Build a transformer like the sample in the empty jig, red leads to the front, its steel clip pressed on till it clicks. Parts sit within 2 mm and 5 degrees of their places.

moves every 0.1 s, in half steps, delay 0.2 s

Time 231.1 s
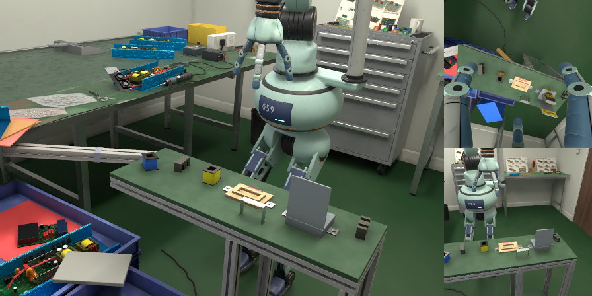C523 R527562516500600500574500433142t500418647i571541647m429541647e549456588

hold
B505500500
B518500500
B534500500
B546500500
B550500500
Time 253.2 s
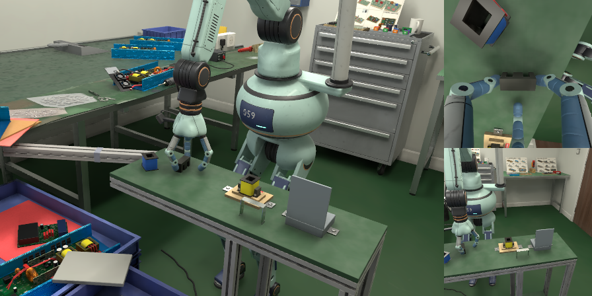C523 R483625513500600500578500562062t500459646i534520646m467519647e504485545

hold
Rt500508499i492493498m505497499
Ri492492498m504498499
Ri493491498
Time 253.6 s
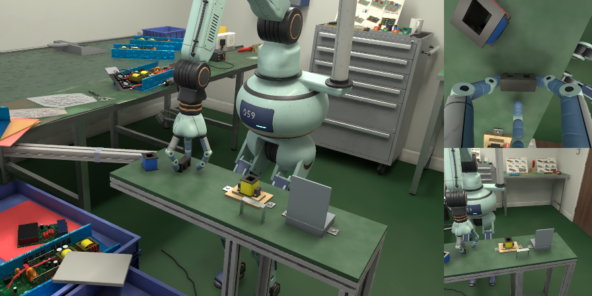C523 R483625512500600500578500562055t500462646i532521646m474515645e504485545

hold
R502496498
R505476493500506500500
R513456487500518500500
R535452468500544500500i494490498
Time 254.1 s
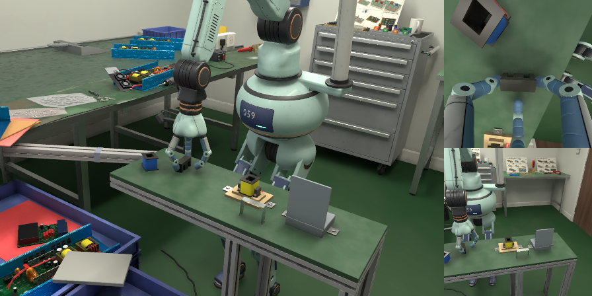C523 R483625512500600500578500562052t500462647i531521646m477513644e504485545

R555458448500570500500
R564468437500584498500
R566478437500588498500
R568482435500590498500
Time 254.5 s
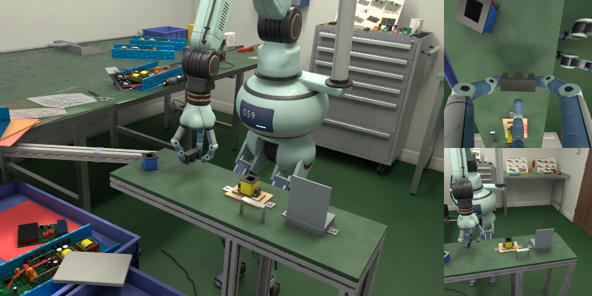C523 R490616505499600500594501534052t500462647i532520646m477513644e511479546

R568482437500588498500
R568482435500588498500
R568482435500588500500
R564486439500584500500
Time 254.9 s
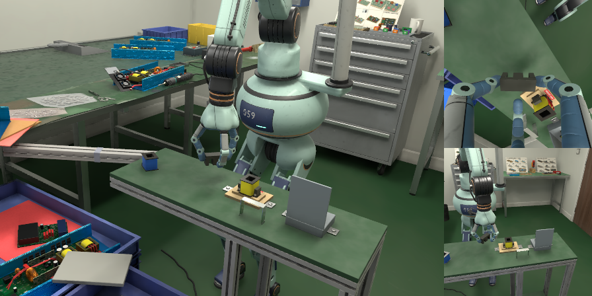C523 R504611491500600500595500469052t500462647i532520646m477513644e520479541

R557492448498576498500
R540502462498556498500
R524508475500534498500t500508498i494490498
R511508489500516498500
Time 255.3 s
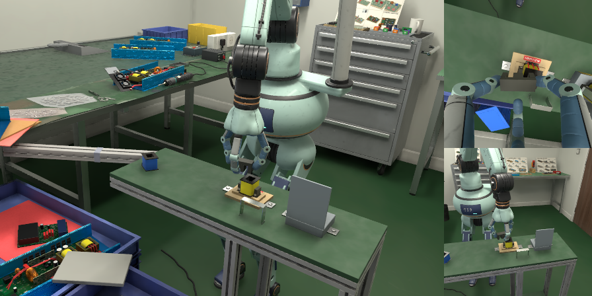C523 R518609478499600500559501419052t500462647i532520646m477513644e528482536

R504502496
hold
hold
hold
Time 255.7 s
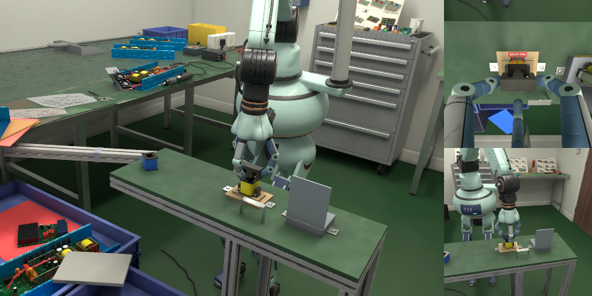C523 R521610475500600500545500411053t500462647i533520647m477513644e529484534

R500506502
R500512504500500502500
R500514502
R500514500
hold
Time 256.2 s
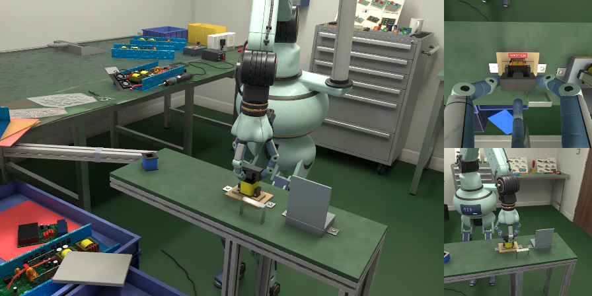C523 R521611475500600500546500411053t500462647i533520647m477513644e529485534

R500502500
hold
hold
R500508500
R500516500
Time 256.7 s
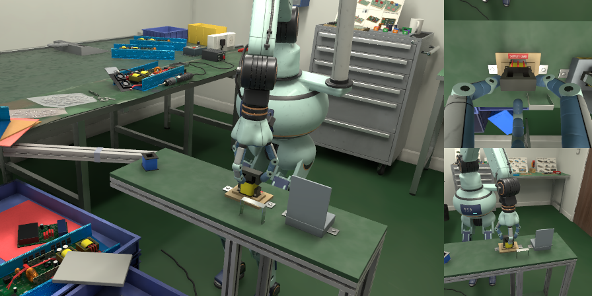C523 R521613475499600500546500411053t500462647i533520647m477513644e529486533

R500516500
R500512500t500506499i495493499
R500506500t500502500i498497500
Rt500499500i501500500m499501500
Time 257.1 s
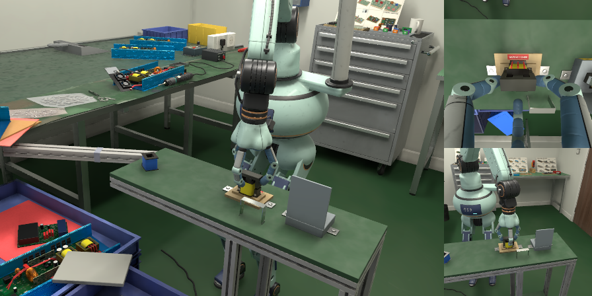C523 R521616475499600500546500411053t500462647i533520647m477513644e529488532

Rt500497500i503501500m497502500
Rt500495500i504502500m495503501
Rt500493500i506503500m489506502
Rt500497500i503501500m489506502
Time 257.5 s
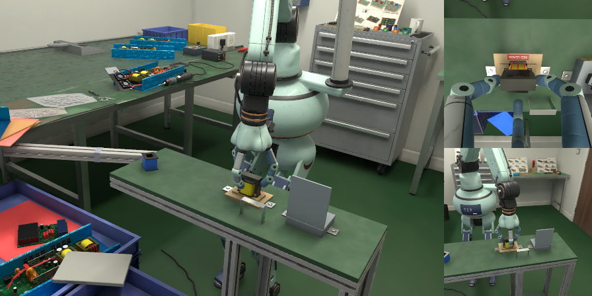C523 R521616475499600500546500411057t500459647i535521647m475515644e529488532

Rm491505501
hold
hold
R500476498
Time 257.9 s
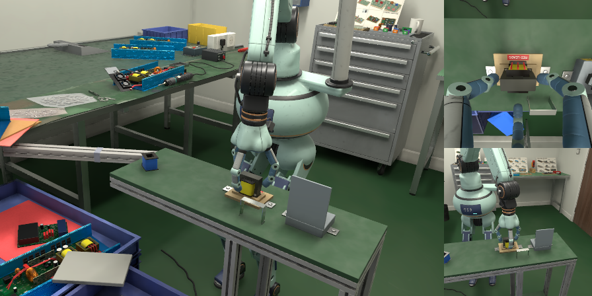C523 R521616475499600500546500411071t500455647i539522647m464521646e529488532

R499452490t500498500i502501500m496502501
R499456456
R502474419
R504498399500500498500
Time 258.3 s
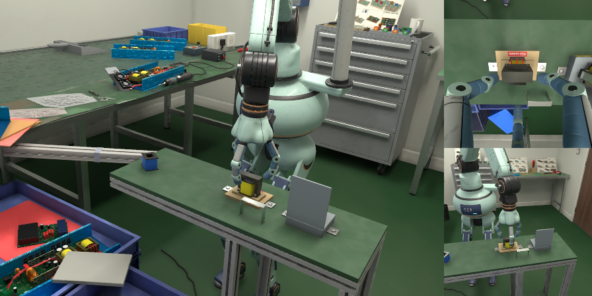C523 R521610473499600500546500411075t500455647i539523647m461522647e529485533

R502516403
R501526432
R502524462
R500516482
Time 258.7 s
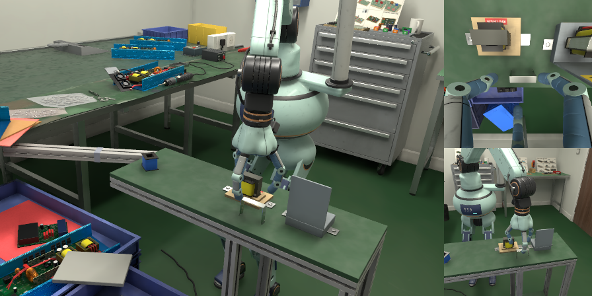C523 R521610453500600500546500411077t500454647i540523647m459523647e531497526

hold
hold
hold
hold
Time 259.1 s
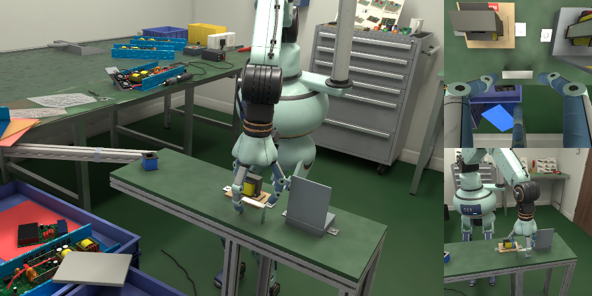C523 R521613450500600500546500411077t500454647i540523647m459523647e531504523

R500514500
R498528500
R498536500
R500532500
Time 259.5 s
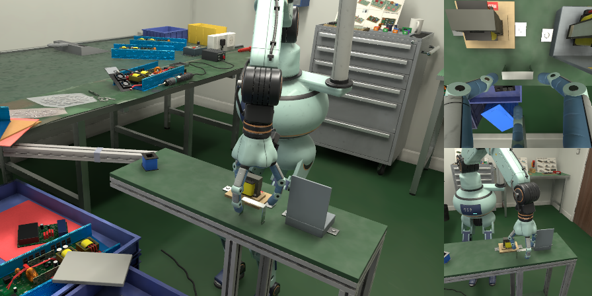C523 R521615450500600500546500411077t500454647i540523647m459523647e531504522

R500520500
hold
hold
Rt500505500i496498500m504498500
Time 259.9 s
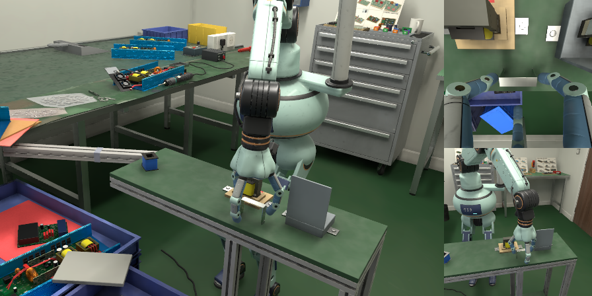C523 R521621450500600500546500411077t500454647i540523647m459523647e531509521

hold
Rt500505500i495497500m504498500
Rt500505500i495497500m505497500
Rt500501499i499499499m501499499
Rt500504499i495497499m505497499
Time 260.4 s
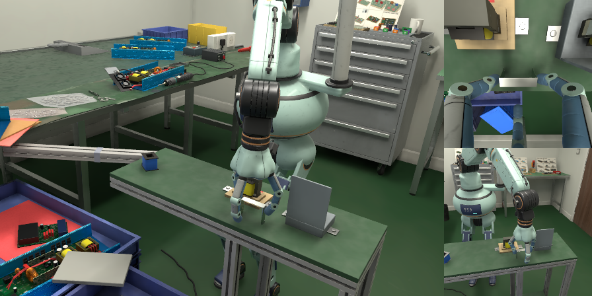C523 R521621450500600500546500411069t500458647i537521647m463522647e531509521

Rt500506499i493495498m506497498
hold
Rt500507499i493493498m505497499
hold
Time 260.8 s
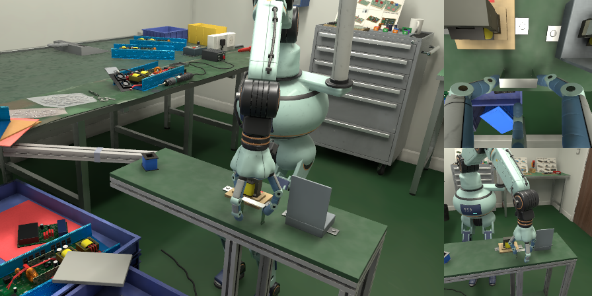C523 R521621450500600500546500411063t500460646i535521647m468519646e531509521

hold
R500480504
R501460510
R501444528
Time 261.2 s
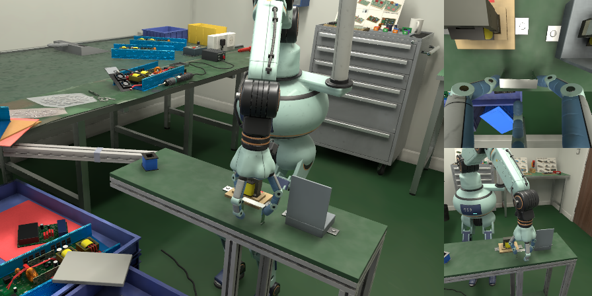C523 R521621450500600500546500411058t500461647i534522646m472516645e531509521

R499440548
R499438566i494492499
R500444576
R500458576
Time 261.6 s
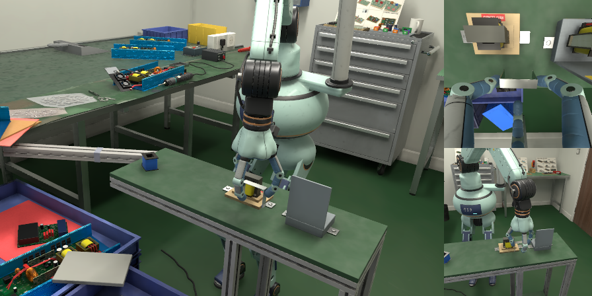C523 R521610456500600499546499411058t500461647i534522646m472516645e530496526

R499476568
R499498544
R498514522i495492498
hold
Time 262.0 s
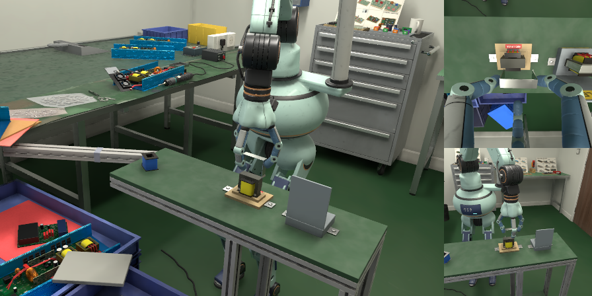C523 R521601472500600499546499411058t500461647i534522647m472516645e530480537

R500504502t500506499i496492499m499501501
Rm499500500
Ri495492499
hold
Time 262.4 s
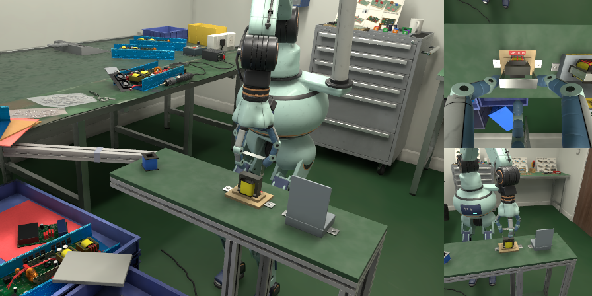C523 R521603475500600500546499411058t500461647i534521647m472516645e530480537

hold
R498508500502500500500i494492498m501500500
R498514500
R498522500
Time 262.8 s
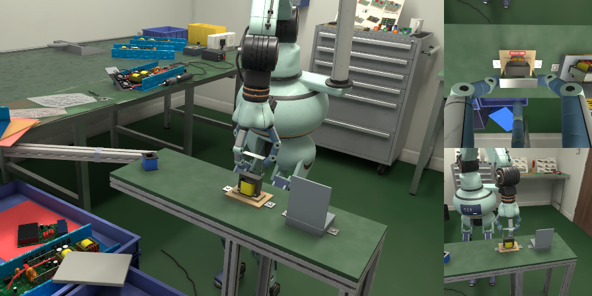C523 R521603475500600500546500411059t500461647i535521647m472516645e530480537

R500526500
R500528500
R500528500
R500528500
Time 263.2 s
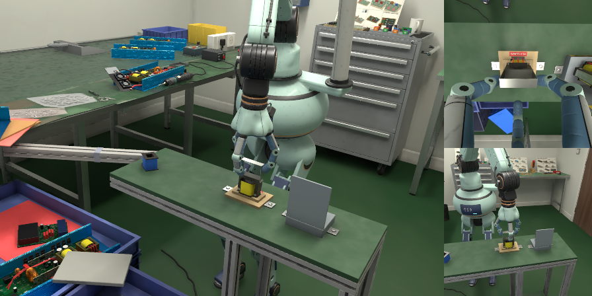C523 R521608475500600501546500411058t500461647i535521647m473516645e529483535

R500528500
R500524500
R500516498t500505499i496494499
R500510500t500502500i499498500
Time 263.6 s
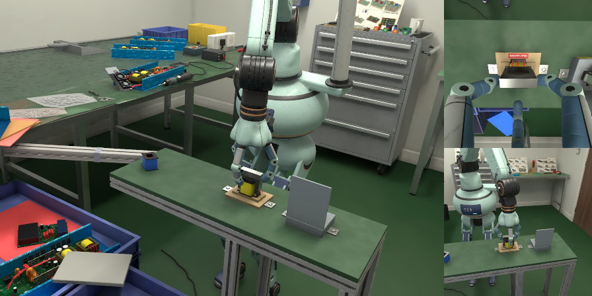C523 R521614475500600501546501411058t500461647i535521647m473516645e529487533

R500504500t500499500i501501500m499501500
Rt500497500i503501500m497502500
Rt500495500i505502500m495503500
Rt500494500i506502500m491505501
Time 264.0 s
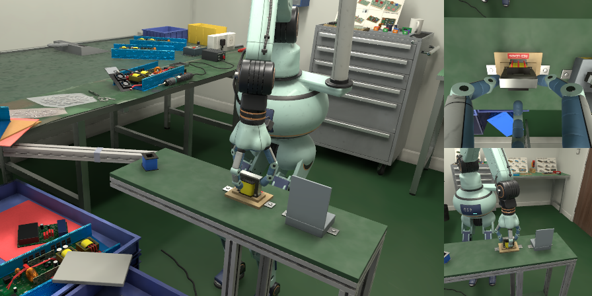C523 R521616475500600501546500411060t500459647i535522647m472516645e529488532

Rt500497500i503501500m491505501
Ri500499500
Ri499499500
hold
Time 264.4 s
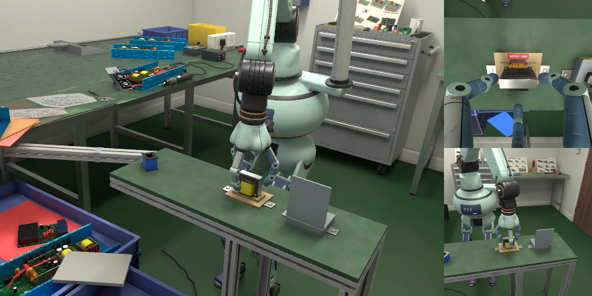C523 R521616475500600501546500411074t500454647i540524647m463521646e529488532

hold
R500486500
R500472500
R502472504
R505482508498502500500
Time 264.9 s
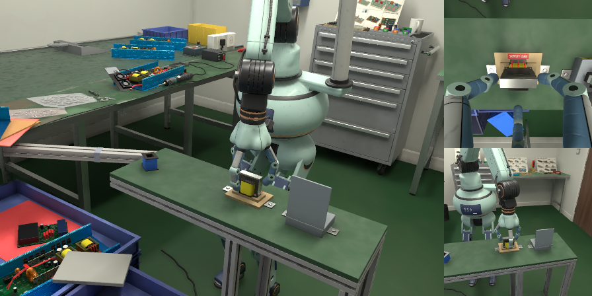C523 R521615475500600501546500411075t500454647i540523647m461522646e529487532

R505492506
hold
hold
Rt500506500i495497500m505497501
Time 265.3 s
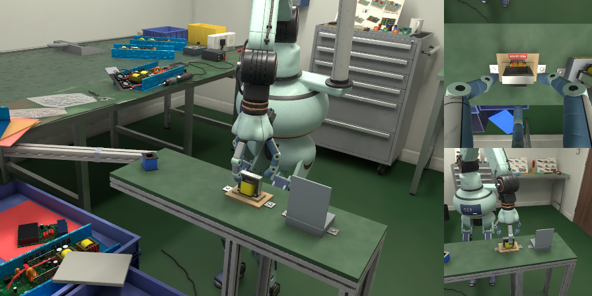C523 R522610476500600499545499411075t500454647i540523647m461522646e529484534

Rt500512500i489494500m510494501
Rt500512500i489494500m510494501
Rt500512500i489494500m510494500
Rt500504499i496497499m504497499
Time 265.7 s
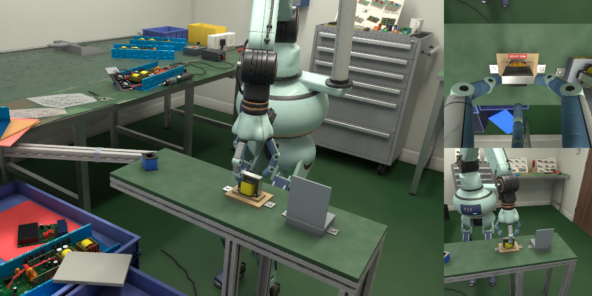C523 R522610476500600500545500411060t500462647i533519647m467519647e529484534

Rt500507498i492495497m508495497
Rt500502499i498498499m503499499
Rt500505499i495497499m506497499
Rt500498501i502501501m498501501
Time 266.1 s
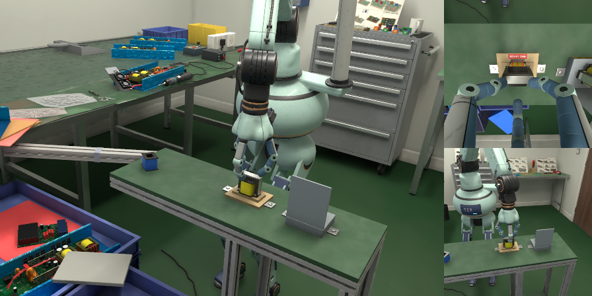C523 R522610476500600500545500411039t500472646i524514645m476513645e529484534

Rt500501500i498499500m502499500
Rt500499501i501501501m498501501
R500506500i501501501
R500510500
R500512500
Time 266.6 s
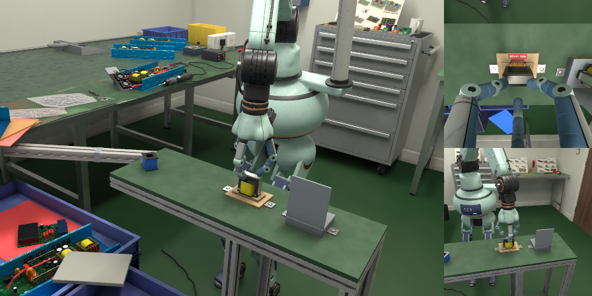C523 R522610476500600500545500411037t500473646i523513646m477513646e529484534

R500516500
R500520500
R500524500t500499501
R500524500
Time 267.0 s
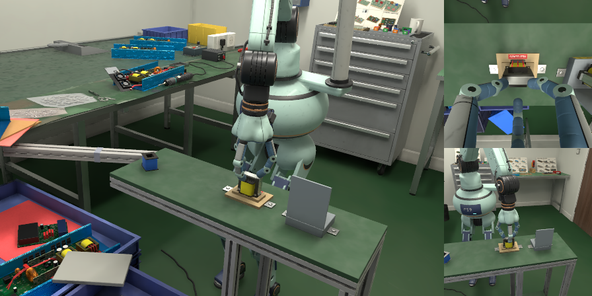C523 R522611476500600500545500411038t500473646i524514646m477513646e529484534

Rm501500500
Rt500502500i497498500m505497499
Rt500504499i495496498m507496497
Ri494496498
R502510500
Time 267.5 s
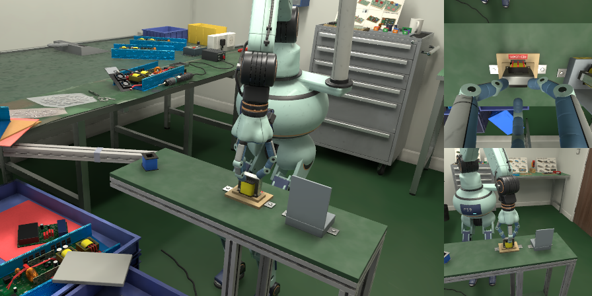C523 R522611476500600500545500411037t500473646i523514645m478513646e529485534

R502498498t500503500i496497499m502499499
R499494492t500497502i505503503m493504503
R495492490t500490502i511506503m487507503
R495496494500500500500t500479501i521512502m478513502
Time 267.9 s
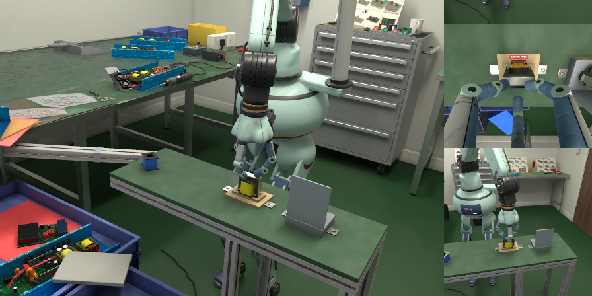C523 R522611476500600501545501411027t500476645i518510644m483510643e529485534

Rt500482501m482510501
hold
Rt500496500i505503500
hold
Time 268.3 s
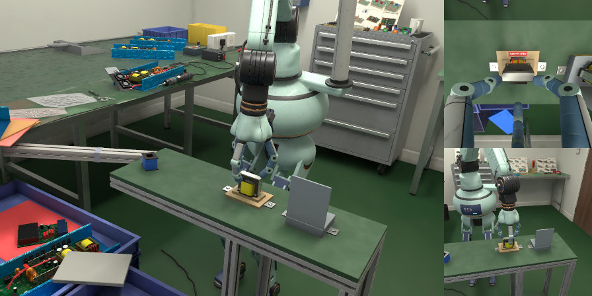C523 R521610474500600500545500411066t500458647i535520647m465520647e529485534

hold
R500510500
R500520500
R500520500
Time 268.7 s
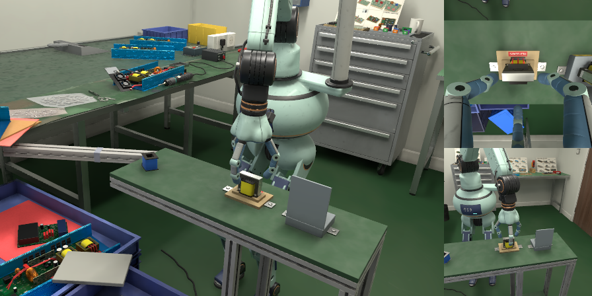C523 R521611474500600500545500411076t500454647i540523647m460523647e529485534

R500516500
hold
hold
Rt500505500i496498500m505498500
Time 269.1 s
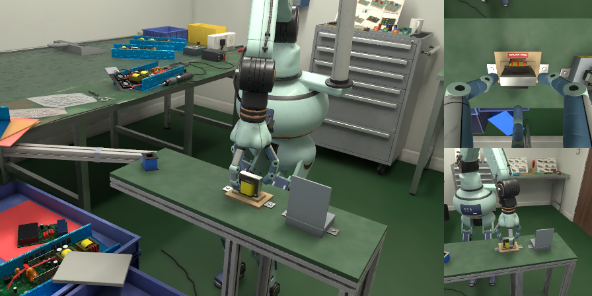C523 R521615474500600500545500411076t500454647i540523647m460523647e529487532

hold
Rt500505500i496497500m504497500
Rt500505500i496497500m504497500
Rt500502500i498499500m502499500
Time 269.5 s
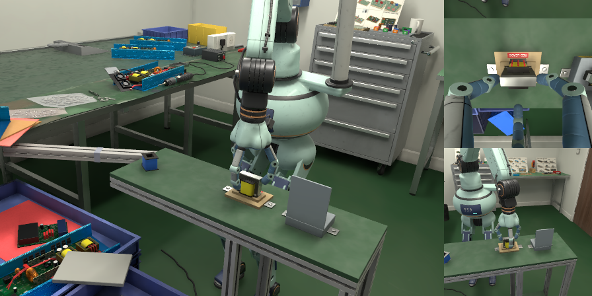C523 R521615474500600500545500411068t500458647i537522647m464521647e529487532

Rt500505499i494496499m506497499
Rt500507498i491495498m508496498
R500496498
R500492498t500508499i491493498m506497499
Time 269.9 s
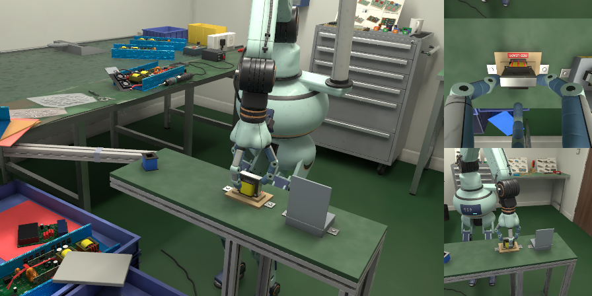C523 R521615475500600500545500411063t500460647i535521647m468518646e529487532

Rt500508499m503498499
Ri492491498
R502496500t500506498i494492498m499500500
Rt500504499i496493499m497502501
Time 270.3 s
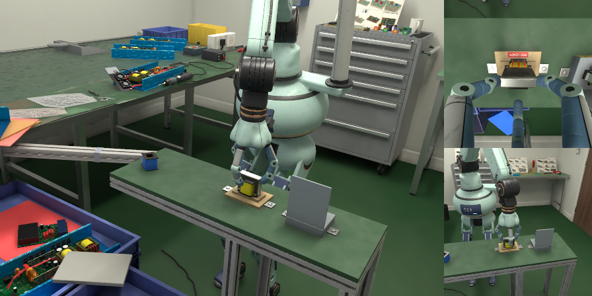C523 R521614474500600500545500411056t500461647i534522647m475515645e529487532

Ri497494499m496502501
Rt500504499i498495499m496502501
Rt500505499i496494498m499501500
Rt500507499i494493498m502499500
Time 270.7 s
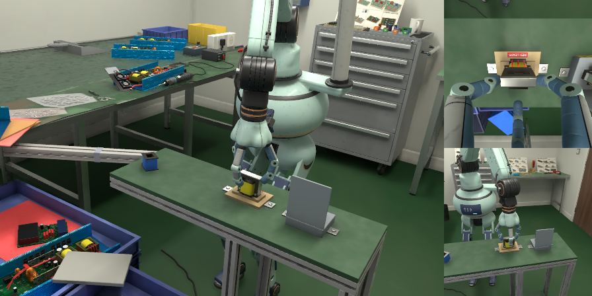C523 R521614474500600500545500411059t500460647i535521647m472516645e529487532

Rt500508499i492492498m504498499
R500500500t500508498i491492498
R500504500t500507498i493492498m501499499
R500506500t500504499i496495499
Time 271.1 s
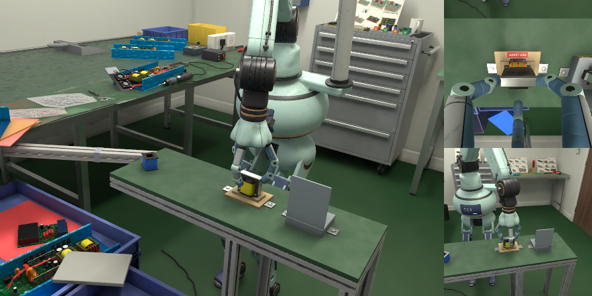C523 R521614474500600500545500411058t500461647i535521647m474515645e529487532

R500504500t500501500i500499500m499501500
Rt500499500i502501500m497502501
R500502500t500497500i504502500m496503501
Rt500494500i506503500m490506501
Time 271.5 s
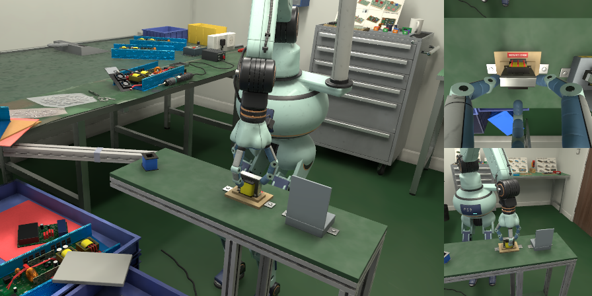C523 R521614474500600500545500411059t500459647i535521647m474515645e529487532

Rt500494500m490506501
Rt500498500i501500500m492504501
Rm495502501
R500492500i499499500
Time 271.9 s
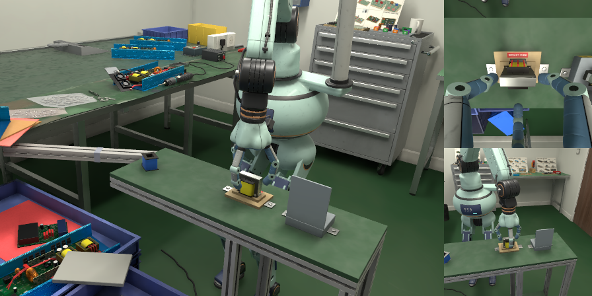C523 R521615474500600500545500411074t500453647i540524647m464521646e529487532

R500472500
R500446504t500491500i508504500m491505500
R503424508t500486500i512507500m487508500
R504412518
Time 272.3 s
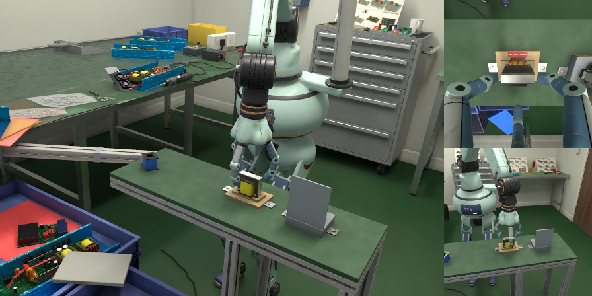C523 R521611474500600500545500411075t500454647i540523647m461522647e529486533

R507416533
R508428543
R508452537
R506474523
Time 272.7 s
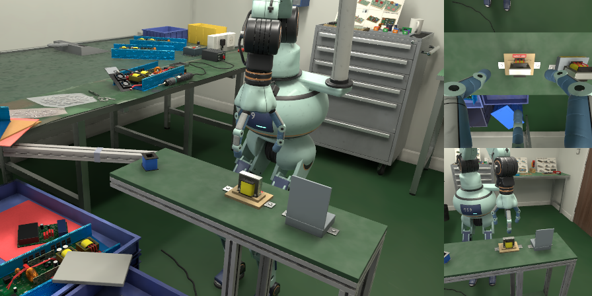C523 R522592480500600500545500411102t500440647i551530647m449530647e531474543

R503490510
hold
hold
hold
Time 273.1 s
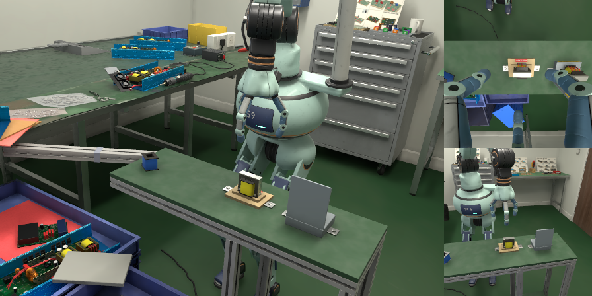C523 R523587484500600500545500411103t500440647i551530647m449530647e532467549

hold
hold
hold
hold
